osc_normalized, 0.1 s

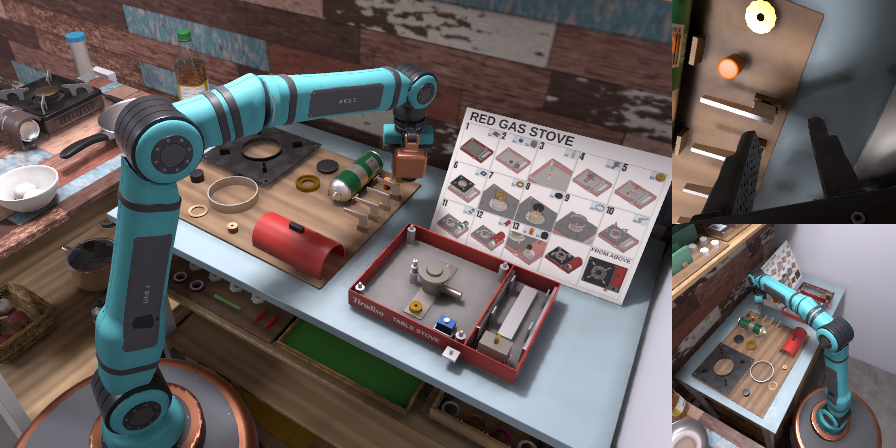R 778 -148 90, -1 0 -100, 67 -74 0, 37. Camera -112 -799 830, 55 54 -64, 70 -71 0

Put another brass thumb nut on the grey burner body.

[0.063, 0.060, -0.043, 0.000, 0.000, 0.000, 0.33]
